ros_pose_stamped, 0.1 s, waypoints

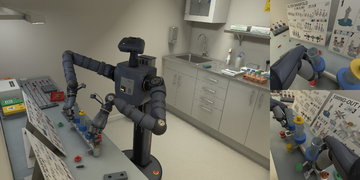R 508 -90 106, -12 39 -91, 96 29 0, 32, tips 14 15 124, 15 80 125, 6 44 70, -10 40 61, -21 39 56. L 560 114 107, 21 -35 -91, -86 -51 0, 35, tips 15 -12 124, 15 -80 125, 6 -44 74, -10 -40 66, -21 -39 60. Base. Camera 1217 929 793, -73 -57 -38, -63 78 4
right_pose: {position: {x: 0.5076, y: -0.0899, z: 0.1058}, orientation: {x: -0.584, y: -0.785, z: -0.123, w: 0.168}}
right_gripper: {position: 0.0325}
right_thumb: {thumb_x: 0.0143, thumb_y: 0.0146, thumb_z: 0.1241}
right_index: {index_x: 0.0147, index_y: 0.0800, index_z: 0.1251}
right_middle: {middle_x: 0.0065, middle_y: 0.0440, middle_z: 0.0695}
right_ring: {ring_x: -0.0096, ring_y: 0.0403, ring_z: 0.0615}
right_little: {little_x: -0.0205, little_y: 0.0392, little_z: 0.0557}
left_pose: {position: {x: 0.5599, y: 0.1142, z: 0.1066}, orientation: {x: 0.849, y: -0.486, z: 0.180, w: 0.103}}
left_gripper: {position: 0.0351}
left_thumb: {thumb_x: 0.0149, thumb_y: -0.0115, thumb_z: 0.1244}
left_index: {index_x: 0.0150, index_y: -0.0797, index_z: 0.1253}
left_middle: {middle_x: 0.0063, middle_y: -0.0436, middle_z: 0.0739}
left_ring: {ring_x: -0.0099, ring_y: -0.0404, ring_z: 0.0662}
left_little: {little_x: -0.0214, little_y: -0.0391, little_z: 0.0598}
base: {forward: 0.0000, left: 0.0000, turn_left: 0.000}

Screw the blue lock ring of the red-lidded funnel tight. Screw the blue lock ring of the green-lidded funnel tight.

right_pose: {position: {x: 0.5038, y: -0.0898, z: 0.1056}, orientation: {x: -0.780, y: -0.591, z: -0.166, w: 0.124}}
right_gripper: {position: 0.0175}
right_thumb: {thumb_x: 0.0157, thumb_y: 0.0307, thumb_z: 0.1213}
right_index: {index_x: 0.0168, index_y: 0.0609, index_z: 0.1222}
right_middle: {middle_x: 0.0065, middle_y: 0.0441, middle_z: 0.0646}
right_ring: {ring_x: -0.0096, ring_y: 0.0413, ring_z: 0.0569}
right_little: {little_x: -0.0205, little_y: 0.0397, little_z: 0.0526}
left_pose: {position: {x: 0.5616, y: 0.1149, z: 0.1060}, orientation: {x: 0.683, y: -0.701, z: 0.141, w: 0.149}}
left_gripper: {position: 0.0188}
left_thumb: {thumb_x: 0.0155, thumb_y: -0.0310, thumb_z: 0.1214}
left_index: {index_x: 0.0171, index_y: -0.0598, index_z: 0.1221}
left_middle: {middle_x: 0.0063, middle_y: -0.0434, middle_z: 0.0685}
left_ring: {ring_x: -0.0098, ring_y: -0.0402, ring_z: 0.0609}
left_little: {little_x: -0.0205, little_y: -0.0402, little_z: 0.0554}
base: {forward: 0.0000, left: 0.0000, turn_left: -0.001}
